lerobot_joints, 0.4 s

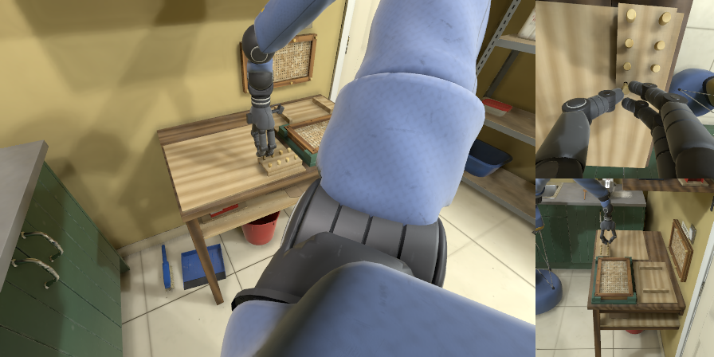R joints 0 131 -34 121 -42 20 -27, 434 -705 78, 0 0 -100, -81 59 0, 1, tips 0 -13 176, 15 15 179, -15 6 176. Torso joints 560. Base. Head -63 42. Camera 91 -84 583, 34 -66 -67, -89 -45 0
{"j1.pos": 0.5, "j2.pos": 131.3, "j3.pos": -34.3, "j4.pos": 121.5, "j5.pos": -41.7, "j6.pos": 19.7, "j7.pos": -26.6, "grip.pos": 0, "thumb_x.pos": 0.0, "thumb_y.pos": -12.9, "thumb_z.pos": 176.2, "index_x.pos": 15.2, "index_y.pos": 14.7, "index_z.pos": 178.8, "middle_x.pos": -15.2, "middle_y.pos": 5.7, "middle_z.pos": 175.9, "t1.pos": 560.2, "forward.pos": 0.0, "left.pos": 0.0, "turn_left.pos": 0.0, "pan.pos": -62.9, "tilt.pos": 41.8}

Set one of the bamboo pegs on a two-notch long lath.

{"j1.pos": 4.0, "j2.pos": 135.0, "j3.pos": -37.7, "j4.pos": 118.7, "j5.pos": -41.9, "j6.pos": 25.7, "j7.pos": -30.8, "grip.pos": 0, "thumb_x.pos": 0.0, "thumb_y.pos": -8.0, "thumb_z.pos": 174.4, "index_x.pos": 15.2, "index_y.pos": 4.9, "index_z.pos": 175.0, "middle_x.pos": -15.2, "middle_y.pos": 5.5, "middle_z.pos": 176.0, "t1.pos": 559.9, "forward.pos": 0.0, "left.pos": 0.0, "turn_left.pos": 0.0, "pan.pos": -62.9, "tilt.pos": 41.8}
